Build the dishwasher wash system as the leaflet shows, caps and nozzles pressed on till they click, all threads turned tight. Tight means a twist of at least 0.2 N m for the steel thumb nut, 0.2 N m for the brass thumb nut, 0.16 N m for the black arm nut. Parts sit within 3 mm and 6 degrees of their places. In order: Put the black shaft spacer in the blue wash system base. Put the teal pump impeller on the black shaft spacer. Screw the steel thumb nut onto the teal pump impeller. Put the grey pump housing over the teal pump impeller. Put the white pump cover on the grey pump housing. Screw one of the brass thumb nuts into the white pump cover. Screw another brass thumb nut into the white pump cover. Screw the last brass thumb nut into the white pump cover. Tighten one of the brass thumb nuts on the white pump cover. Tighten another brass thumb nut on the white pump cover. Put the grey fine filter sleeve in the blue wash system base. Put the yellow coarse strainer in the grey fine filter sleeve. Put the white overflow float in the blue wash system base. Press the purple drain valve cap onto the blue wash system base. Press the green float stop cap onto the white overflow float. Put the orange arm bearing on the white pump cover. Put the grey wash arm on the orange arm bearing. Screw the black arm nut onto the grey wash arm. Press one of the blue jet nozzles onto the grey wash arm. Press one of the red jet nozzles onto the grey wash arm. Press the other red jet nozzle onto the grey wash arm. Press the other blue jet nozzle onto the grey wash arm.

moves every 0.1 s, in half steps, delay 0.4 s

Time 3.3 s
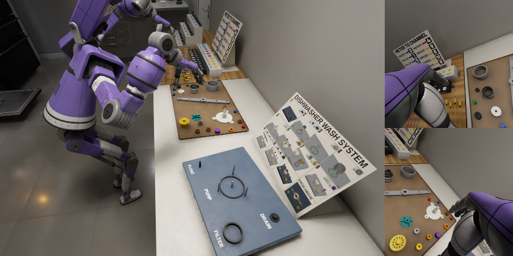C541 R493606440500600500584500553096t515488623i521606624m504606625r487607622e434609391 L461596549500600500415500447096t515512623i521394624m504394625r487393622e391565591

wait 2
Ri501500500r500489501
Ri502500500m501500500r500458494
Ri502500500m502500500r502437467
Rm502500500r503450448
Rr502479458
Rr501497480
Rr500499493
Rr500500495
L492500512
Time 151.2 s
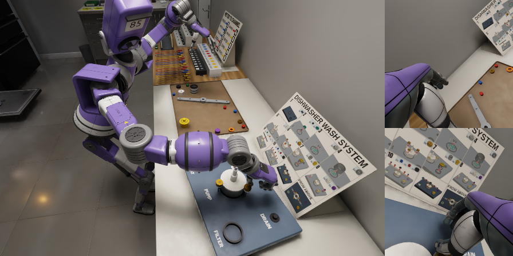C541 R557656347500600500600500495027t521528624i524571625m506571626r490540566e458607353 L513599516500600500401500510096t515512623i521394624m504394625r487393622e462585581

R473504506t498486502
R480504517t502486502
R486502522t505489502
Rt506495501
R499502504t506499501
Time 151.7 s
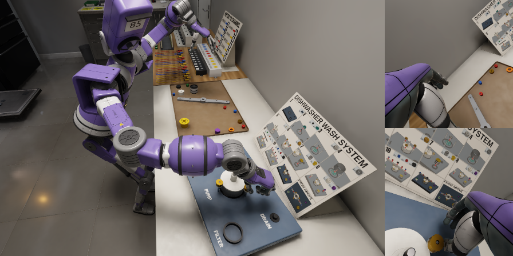C541 R551656343500600500600499495028t508527623i524571625m506571626r490540566e453607350 L513599516500600500401500510096t515512623i521394624m504394625r487393622e462585581

R500502500t503504500
Rt502506500
Rt502507499
R505502510t502507499
R511502518t502507499
R518500519
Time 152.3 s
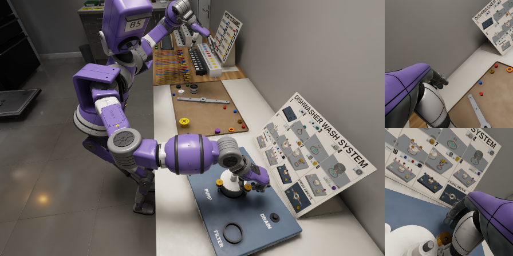C541 R550656346500600500600500495037t514518625i524571625m506571626r490540566e451607349 L512599516500600500401500510096t515512623i521394624m504394625r487393622e462585581

R525500514t504509499
R527500503t503511499
R525500493t500512498
R519500482t498510499
R511500475t496505499
R500502473t495500500
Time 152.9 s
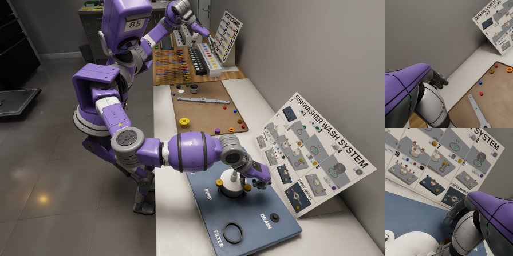C541 R553656350500600500600500495038t518518625i524571625m506571626r490540566e455608351 L512599516500600500401500510096t515512623i521394624m504394625r487393622e462585581

R492502476t495497500
R482502481t495494501
R477502487t495491502e476490484
R474502496t497487502e476494484
R475504507t499485503e475500486
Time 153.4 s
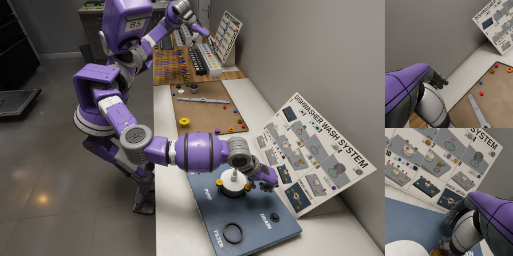C541 R556656346500600500600500495023t518532623i524571625m506571626r490540566e458608353 L513599516500600500401500510096t515512623i521394624m504394625r487393622e462585581

R481504518t502485502e481500488
R489502525t505489502
R499498526t506495501
R507498522t505499500
R515502519t507501500
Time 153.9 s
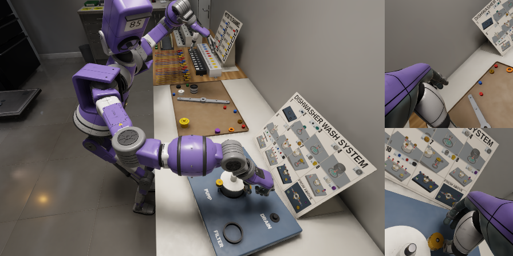C541 R551656344500600500600500495033t509523624i524571625m506571626r490540566e452607349 L513599516500600500401500510096t515512623i521394624m504394625r487393622e462585581

R522502512t504504500
R523500502t502506500
R522500493t500508499
R516500482t498509499
R510502477t496507499
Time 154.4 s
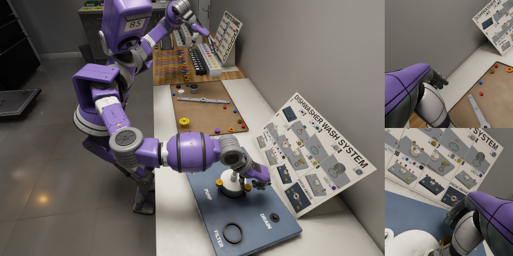C541 R552656349500600500600500495042t516514625i524571625m506571626r490540566e454607350 L512599516500600500401500510096t515512623i521394624m504394625r487393622e462585581

R500502473t493507499
R493502469t490506499
R483502471t488501500
R473504482t488495501
R471504496t491490501
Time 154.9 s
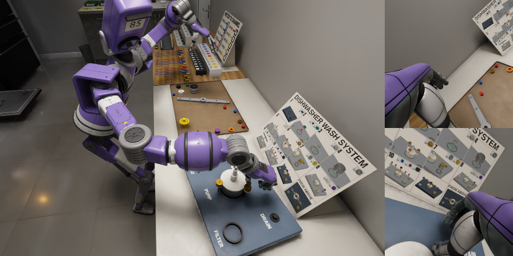C541 R557656347500600500600500495033t524523624i524571625m506571626r490540566e458608353 L513599516500600500401500510096t515512623i521394624m504394625r487393622e462585581

R473504506t495487502
R480504517t500487502
R488502522t503491502
R498500523t506495501
R507500522t506499501
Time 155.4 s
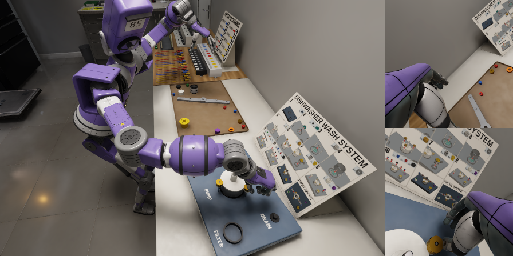C541 R553656343501600500600499495024t510532622i524571625m506571626r490540566e454607351 L513599516500600500401500510096t515512623i521394624m504394625r487393622e462585581

R517500520t508501500
R522498517t511503501
R526498510t515507501
R527498503t516512500
R523500489t509517499e523496513
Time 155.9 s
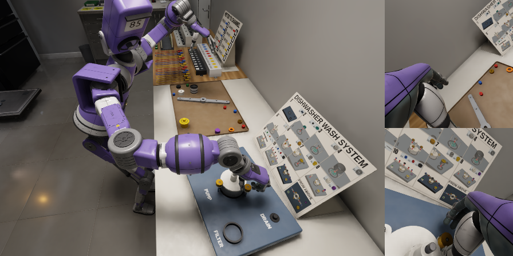C541 R551656347500600499600500495040t505516624i524571625m506571626r490540566e453608350 L513599516500600500401500510096t515512623i521394624m504394625r487393622e462585581

R516500476t502516498e516494509
R503500473t497508499
R491500474t495504499
R482502478t493499500
R476502484t491494501
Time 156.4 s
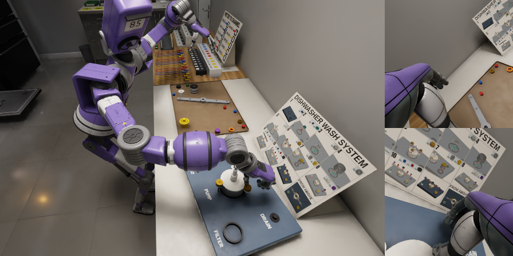C541 R556656348500600500600500495034t524521624i524571625m506571626r490540566e458607353 L513599516500600500401500510096t515512623i521394624m504394625r487393622e462585581

R471504493t489490502
R469504502t489485503
R472504510t490478505
R477504514t492471506
R479502511t494464507
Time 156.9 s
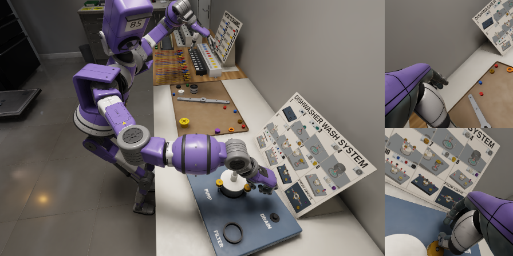C541 R554655344501600500600499495018t521538621i524571625m506571626r490540566e455607351 L513599516500600500401500510096t515512623i521394624m504394625r487393622e462585581

Rt497458507
Rt500452507
Rt502448506
Rt504445505
R486490501t507445504
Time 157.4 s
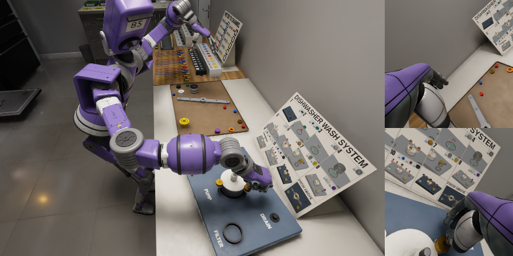C541 R552656346502600500600498495009t511547617i524571625m506571626r490540566e452607349 L513599516500600500401500510096t515512623i521394624m504394625r487393622e462585581

R493478502t509445503
R479476503t510447502
R458476505t509450501
R455490503t508451501
R483520498t501500500
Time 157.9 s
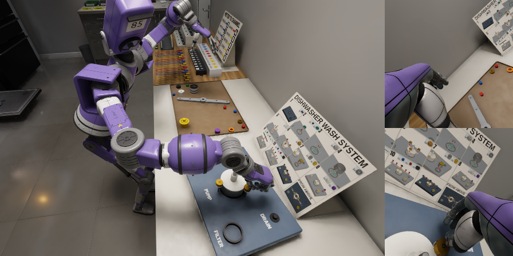C541 R554655346501600500600499496015t511540621i524571625m506571626r490540566e454607350 L514599516500600500401500510096t515512623i521394624m504394625r487393622e462585581

R507528498t495525501
R513518501t494528501
R507502501t496518499
Rt498512499
Rt499507499
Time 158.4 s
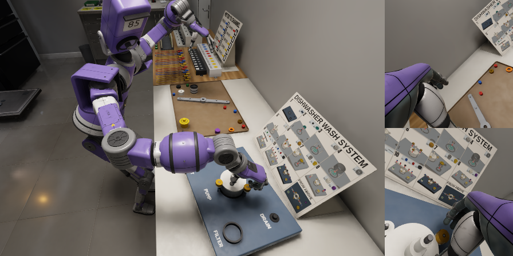C541 R548655346500600500600500495057t521498625i524571625m506571626r490540566e449607348 L512599516500600500401500510096t515512623i521394624m504394625r487393622e462585581

Rt499507499
R503502500
R506500508t499508499
R511500518t499508498
R520500520t501509498
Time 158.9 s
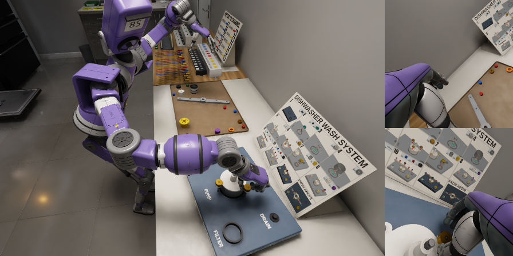C541 R549656346500600500600500495036t515520625i524571625m506571626r490540566e451607348 L512599516500600500401500510096t515512623i521394624m504394625r487393622e462585581

R528500517e523492513
R532500507t505514498e529492515
R534500495t504517498e529500518
R527500481t500517498
R513502474t498507499
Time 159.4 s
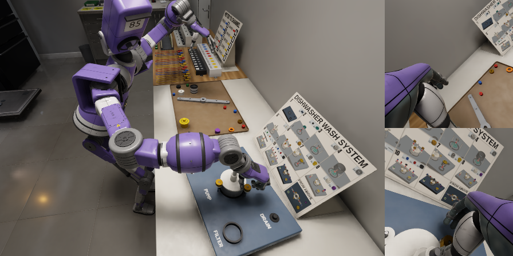C541 R551656349499600500600501495041t512514625i524571625m506571626r490540566e454607350 L512599516500600500401500510096t515512623i521394624m504394625r487393622e462585581

R499500475t498495501
R492498476t498492502
R485498481t499492502
R477502487t499490502
R471504496t499489501
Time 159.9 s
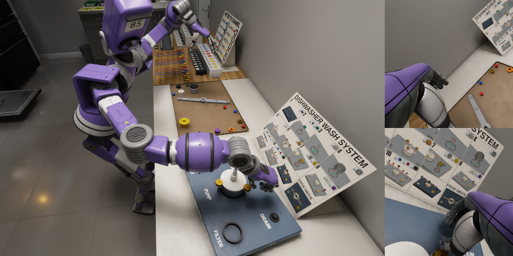C541 R557656345500600500600500495025t516531623i524571625m506571626r490540566e459607353 L513599516500600500401500510096t515512623i521394624m504394625r487393622e462585581

R469504505t499485502
R473504516t500480503
R479506527t502475504
R490506532t506475503
R501508535t510472504
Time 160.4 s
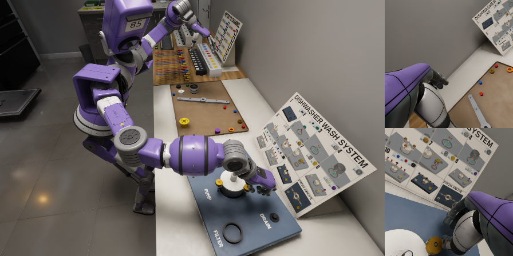C541 R552655343501600500600499495019t513537621i524571625m506571626r490540566e453607350 L513599516500600500401500510096t515512623i521394624m504394625r487393622e462585581

R515504532t514484501
R522500514t504503500
R526500501t499512500
R524502492t497513500
R517500483t497510499
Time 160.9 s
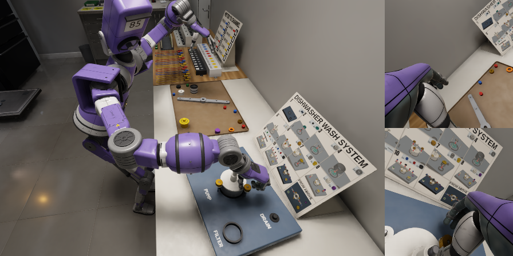C541 R551656349500600500600500495046t515510625i524571625m506571626r490540566e452607349 L512599516500600500401500510096t515512623i521394624m504394625r487393622e462585581

R513500474t495508499
R504500469t493509499
R492500466t489511499
R484500467t485512498
R476502470t482511498
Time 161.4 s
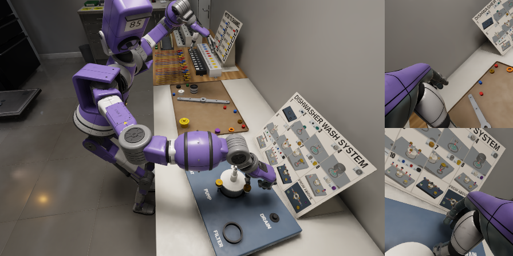C541 R556656348500600500600500495039t522517625i524571625m506571626r490540566e458608353 L512599516500600500401500510096t515512623i521394624m504394625r487393622e462585581

R472502475t479509498
R471502482t476505499
R473500492t474500499
R477500498t471495500e481490488
R483500492t473489500
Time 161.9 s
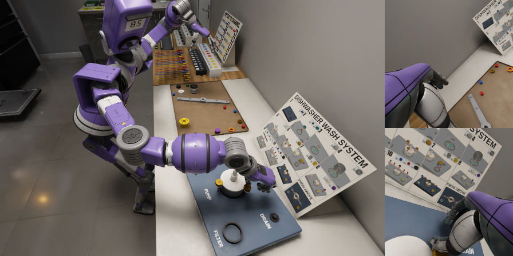C541 R554656346500600501600500494029t531527623i524571625m506571626r490540566e456608352 L513599517500600500401500510096t515512623i521394624m504394625r487393622e462585581

Rt472485500
R488500481t472481500
Rt472478500
R487498478t472475500
R494486486t471473499
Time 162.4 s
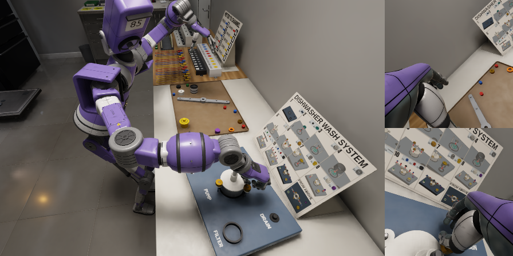C541 R551656349501600501600499495017t521538621i524571625m506571626r490540566e452607349 L513599517500600500401500510096t515512623i521394624m504394625r487393622e462585581

R495474493t471471499
R486478482t473472497
R479490473t486487497
R485510487t516508503
R496524496t522515504
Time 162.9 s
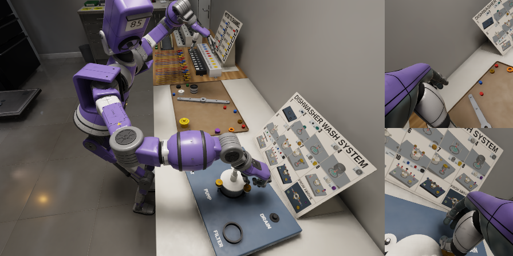C541 R551653350500600500600500495037t506519624i524571625m506571626r490540566e452606349 L513599516500600500401500510096t515512623i521394624m504394625r487393622e462585581

R504522501t519514503
R508512500
R507506498
Rt502503500
hold
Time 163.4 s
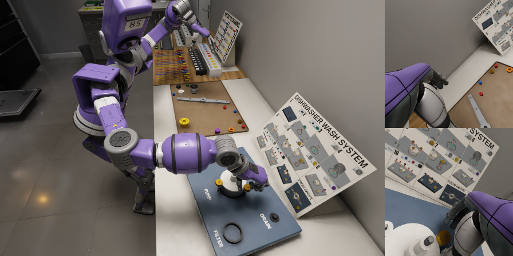C541 R548655346500600500600500495036t511519624i524571625m506571626r490540566e450607348 L513599516500600500401500510096t515512623i521394624m504394625r487393622e462585581

Rt502505499
R501500501
R493498502t502506499
R485496502500504500500
R486496501500534500500t502505499
R494498500500568500500t500501500
R500500500500584500500t499498501
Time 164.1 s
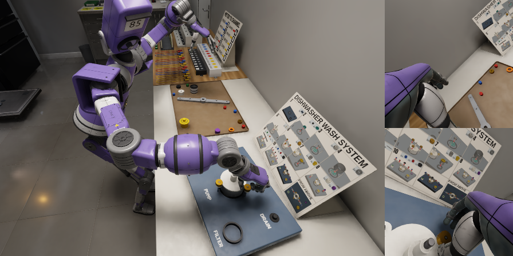C541 R549656346500600500600500495036t514520625i524571625m506571626r490540566e450607348 L512599516500600500401500510096t515512623i521394624m504394625r487393622e462585581

R501500501500592500500e535492518
R501500501500594500500
R501498499499594501500t500499500
R501498499499594501500
R500500500499592501500e573498557
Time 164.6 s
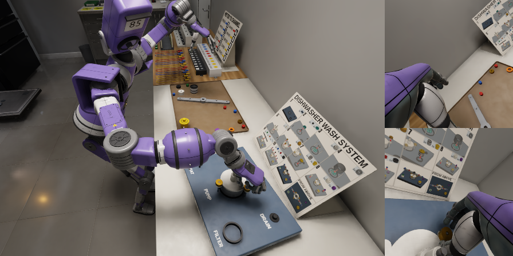C541 R547656346500600500589500455031t516524624i524571625m506571626r490540566e450606348 L512599516500600500401500510096t515512623i521394624m504394625r487393622e462585581

R500504503499562501500
R500504503499526501500
hold
hold
hold
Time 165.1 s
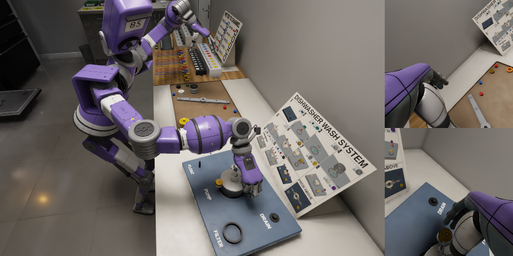C541 R547655346500600501524501403033t515522625i524571625m506571626r490540566e466606358 L513599516500600500401500510096t515512623i521394624m504394625r487393622e462585581

hold
Rt500506500i500495500m500495500
hold
Rt500506500i500495500m500494500
Rt500505500i500495500m500494500
Rt500505500i500495500m500494500
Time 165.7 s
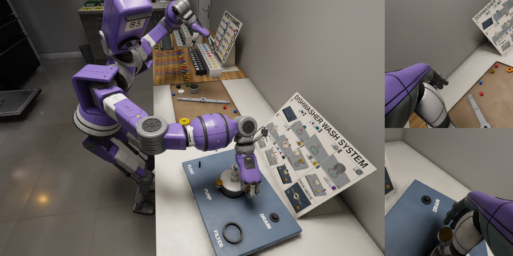C541 R547656346500600500513500401033t515522625i524571625m506571626r490540566e469606361 L513599516500600500401500510096t515512623i521394624m504394625r487393622e462585581

Rt500500499i500494500m500494500
Rt500504499i500498500m500498499
R500502500t501513496i499495498m500494497r500500499
Rt502522493i498492496m500491495r500500497
Rt502526491i498490496m500489495
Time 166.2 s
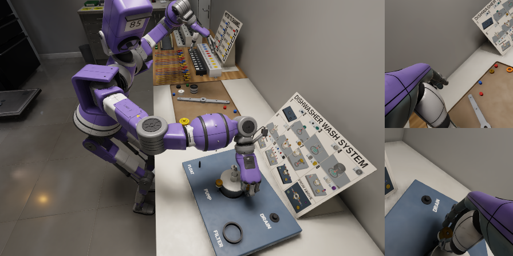C541 R547656346500600500513500401019t515529625i524563626m506563626r490540566e469606361 L513599516500600500401500510096t515512623i521394624m504394625r487393622e462585581

R500500500500488500500r500500497
R500500500500460500500t502524492m499489495r500500497
R500500500500436500500
R500500500501426499500r500500497
R501500499501426499500
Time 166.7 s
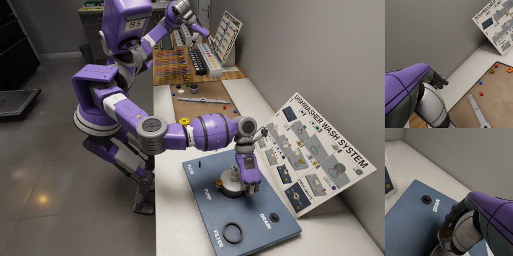C541 R547656346500600500514500401016t515530624i524561625m507562625r490540563e468606361 L513599516500600500401500510096t515512623i521394624m504394625r487393622e462585581

R501500499500424500500t497523492i498488496r500501497e449492468
R500500500500426500500
R500500500501426499500
R500500500501424499500t497521493i499489497m500491496r500501498
R501500499500424500500m500490496
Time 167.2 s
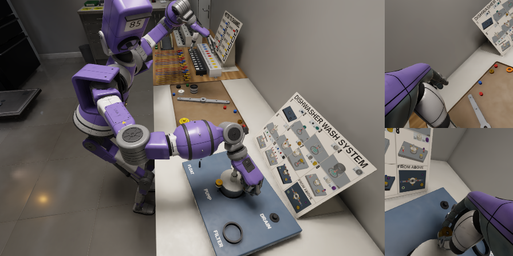C541 R547656346500600500573500432016t519531624i524562625m506561625r490541559e454606350 L512599516500600500401500510096t515512623i521394624m504394625r487393622e462585581

R501500499500438500500t499523491i498489496m500489495r500501499
R501500499500466500500r500501500
hold
hold
R501500499500504500500t500520493i499492497m500491496
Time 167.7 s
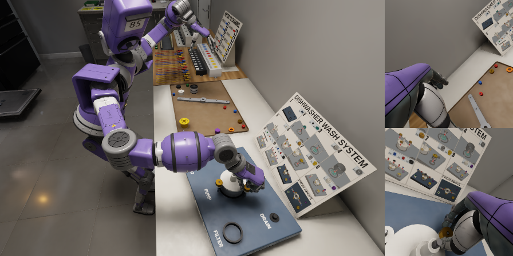C541 R547656347500600500600500491016t515530624i524561625m506562625r490542556e448607347 L512599516500600500401500510096t515512623i521394624m504394625r487393622e462585581

Rt500509498i499496499m500496499
Rt500499500i500501500m500501500
R500494500m500501500
R499476501t500499500i500502500m500502500
R499456504500498500500t500499500i500502500m500502500
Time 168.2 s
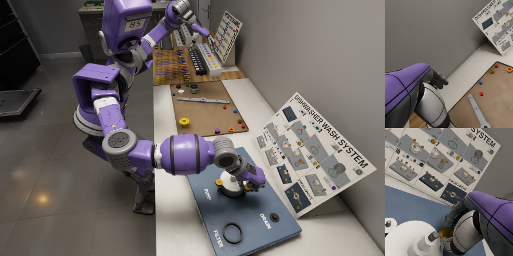C541 R547656347500600500600500494016t515530624i524561625m506561625r490543556e448607347 L513599516500600500401500510096t515512623i521394624m504394625r487393622e462585581

R501440517500490500500t500496500i500505500m500505500r500499501
R502434528499482501500t500493500i500508500m500508500r500498505e510474504
R502440540499474501500i500507500m500507500r500497506
R503452545500470500500t500497500r500498506
R501478549501468501500r500500505
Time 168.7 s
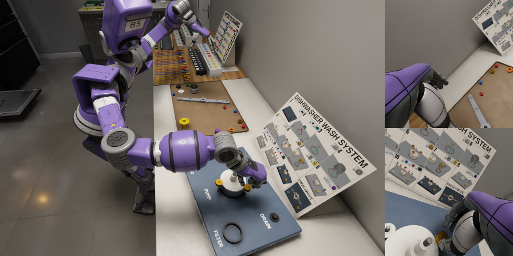C541 R547647348501600500600499497023t515527625i524565625m506565626r490543556e448605347 L513599516500600500401500510096t515512623i521394624m504394625r487393622e462585581

R503502551501466501500
R503520551500466500500
R503528551500466500500r500500501
R502534552500466500500
R503534551500466500500
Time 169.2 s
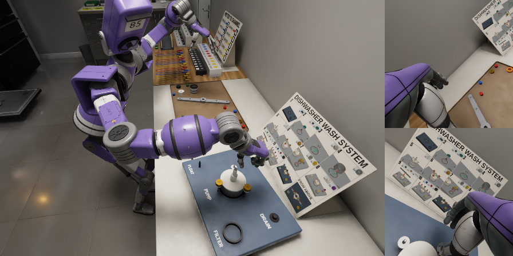C541 R547638360500600500597500525036t515521625i524572625m506572626r490540565e452602349 L513599516500600500401500510096t515512623i521394624m504394625r487393622e462585581

R503532551501466501500
R501532549501466501500
R501534549500468500500e524510516
R503534551500466500500
R502534552500466500500
